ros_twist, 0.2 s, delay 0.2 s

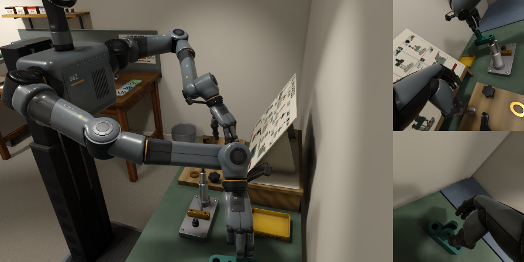R 751 -231 128, 0 0 -100, 36 -93 0, 52, tips 17 13 123, 27 81 125, 6 82 124, -13 40 66. L 566 157 177, 1 1 -100, -87 49 0, 47, tips 16 -15 124, 26 -79 125, 6 -79 124, -13 -40 67. Base. Camera 866 -736 742, -36 80 -48, 92 39 -4

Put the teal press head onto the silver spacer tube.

right_twist: {linear: {x: 0.002, y: -0.001, z: -0.056}, angular: {x: 0.00, y: -0.03, z: 0.00}}
right_gripper: {position: 0.044}
right_thumb: {thumb_x: 0.000, thumb_y: 0.031, thumb_z: 0.000}
right_index: {index_x: -0.001, index_y: -0.025, index_z: 0.000}
right_middle: {middle_x: 0.000, middle_y: -0.020, middle_z: 0.000}
right_ring: {ring_x: 0.000, ring_y: 0.000, ring_z: 0.000}
left_twist: {linear: {x: 0.000, y: 0.000, z: 0.000}, angular: {x: 0.00, y: 0.00, z: 0.00}}
left_gripper: {position: 0.047}
left_thumb: {thumb_x: 0.000, thumb_y: 0.000, thumb_z: 0.000}
left_index: {index_x: 0.000, index_y: 0.000, index_z: 0.000}
left_middle: {middle_x: 0.000, middle_y: 0.000, middle_z: 0.000}
left_ring: {ring_x: 0.000, ring_y: 0.000, ring_z: 0.000}
cmd_vel: {linear: {x: 0.000, y: 0.000}, angular: {z: 0.00}}
